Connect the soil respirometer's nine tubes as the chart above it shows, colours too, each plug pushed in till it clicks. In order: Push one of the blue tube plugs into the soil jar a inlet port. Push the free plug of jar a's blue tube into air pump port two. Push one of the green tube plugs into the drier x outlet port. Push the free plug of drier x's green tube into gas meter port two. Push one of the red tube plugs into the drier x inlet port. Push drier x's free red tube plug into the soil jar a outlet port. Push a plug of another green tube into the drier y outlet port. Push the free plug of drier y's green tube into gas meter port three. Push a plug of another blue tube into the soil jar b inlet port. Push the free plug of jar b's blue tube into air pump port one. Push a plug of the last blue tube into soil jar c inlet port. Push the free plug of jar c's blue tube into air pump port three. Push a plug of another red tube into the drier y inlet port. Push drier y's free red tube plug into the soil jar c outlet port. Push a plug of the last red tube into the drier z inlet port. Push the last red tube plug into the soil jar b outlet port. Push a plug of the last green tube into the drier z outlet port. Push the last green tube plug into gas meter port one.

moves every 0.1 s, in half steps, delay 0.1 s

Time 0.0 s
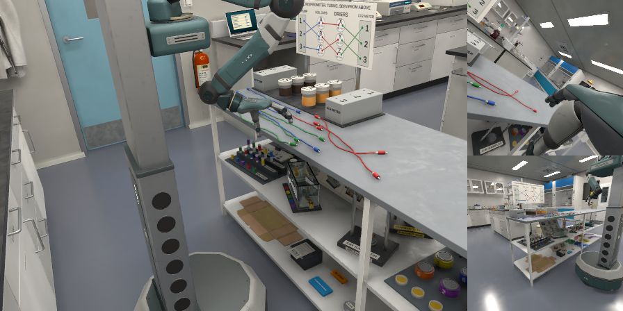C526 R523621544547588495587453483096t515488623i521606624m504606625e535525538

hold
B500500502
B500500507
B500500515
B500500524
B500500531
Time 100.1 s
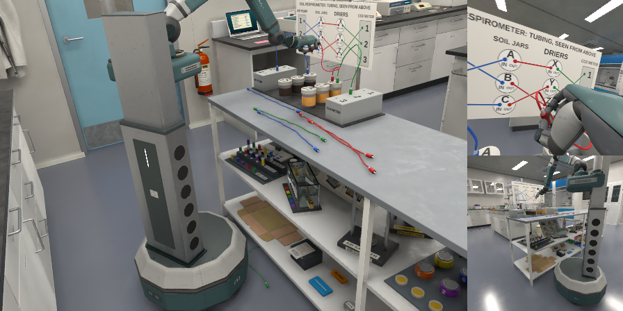C526 R588600721538572559592464485002t517535606i519557607m507546562e494503671

R520536571537504511500
R515546562535504510500
R511552549532504509500
R506556538528504510500
R503556529524504509500
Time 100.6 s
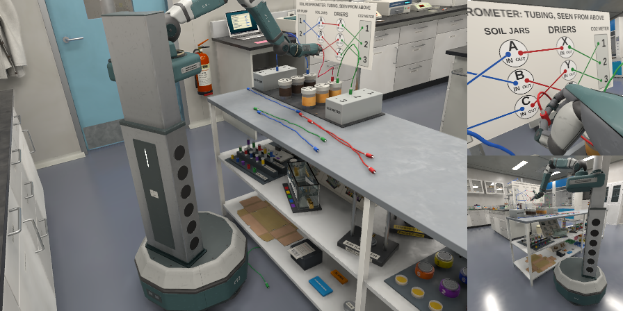C526 R593609741534552578594481471002t517535606i519557607m507546562e500521680

R502552525521504508500t502511494i502489494
R500548521519502507500t501507497i501493497
R500544519516502505500t501506497
R500538513512502505500
R501532508508502504500
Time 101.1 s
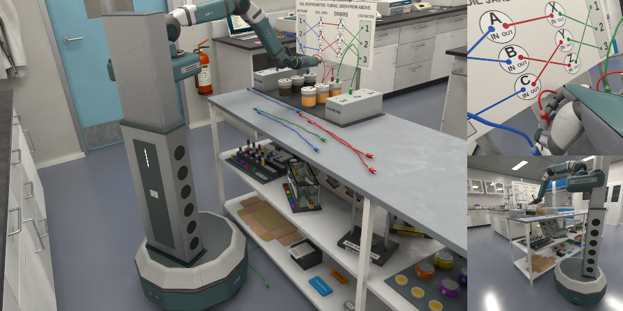C526 R593622748533539586594494466002t517534606i518557608m507546562e502537685

R501528504
R501524502502500499500
R500518500
R500512500
R499508498
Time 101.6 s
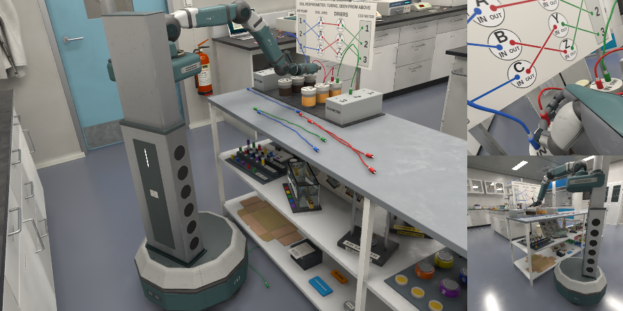C526 R593630750533536587594497466002t518534606i518557608m507546562e502544685

hold
hold
hold
hold
R502500499491498499500
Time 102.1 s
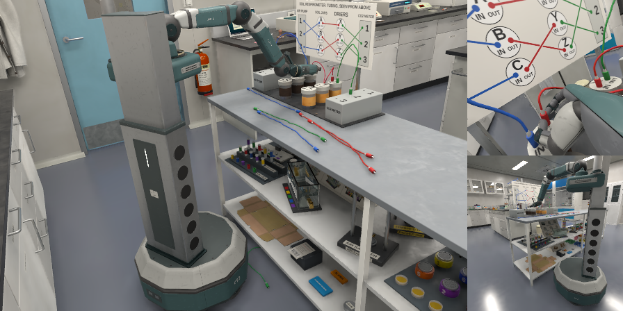C526 R593631749533536587594497465002t518534606i518557608m507546562e502545685

R501502497484496497500
R499504498484496497500
R499506498486496496500
R500506500491498497500
R500508500
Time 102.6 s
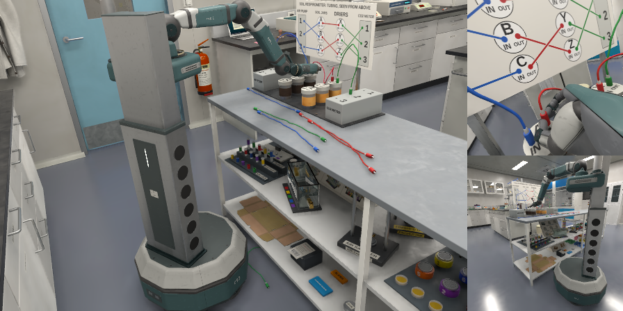C526 R593632749532545584595491469002t518534606i518557608m507546562e502544685

R500510500498500501500
R500508500498500501500
R500510500490498503500
R499512498482496508500t501508496i502492495m500499500
R497512499477494507500t501510495i502490494
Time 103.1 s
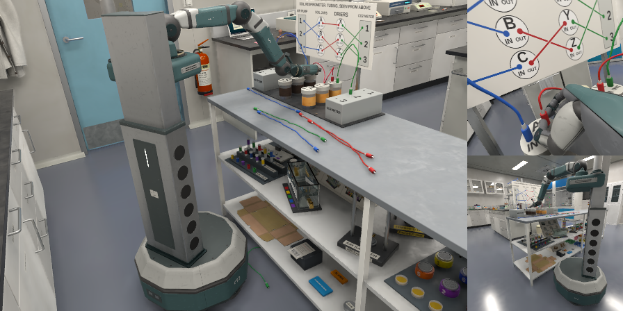C526 R593634749531548582595490471002t518534606i518557607m507546562e503545685

R497512497475492506500t500512495i502489494
R497514497475492506500t500513493i502488493
R494516495476492503500t500515492i503486492
R492520496483492499500
R493524498492496496500t499515492
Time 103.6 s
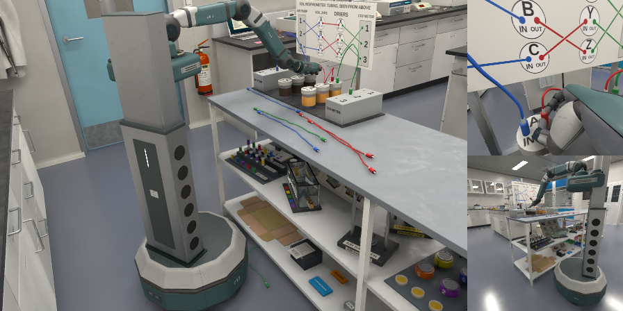C526 R593635749523566572597488480002t520534606i519557607m507545562e502541685

R491526499496496495500
R491526499498496494500
R491528499499498496500
R491530499497498499500
hold
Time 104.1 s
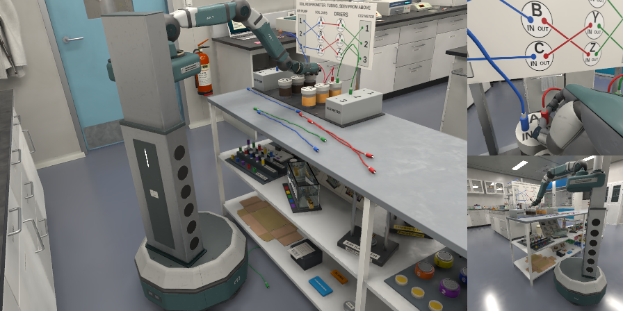C526 R593636749525567570597481483001t521535606i518558607m507545562e502543685

hold
R495520497501502510500
R499510496502506518500
R501504496502506518500
R501500496502506512500t499511494i502488494
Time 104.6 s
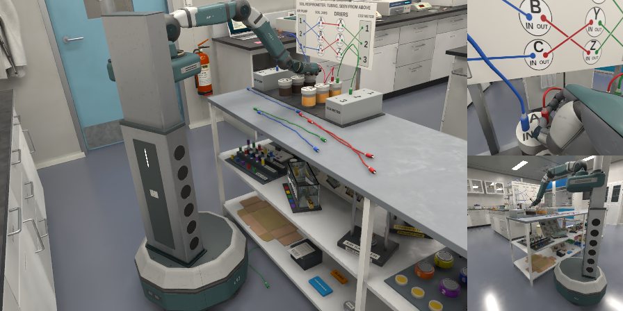C526 R593636749522568570597487482001t521536606i518559607m507545562e502541685

R499500498502504508500t500504498i501496498
Rt501499500i500501500
Rt501497500i499503500
Rt501496500i499504500
hold
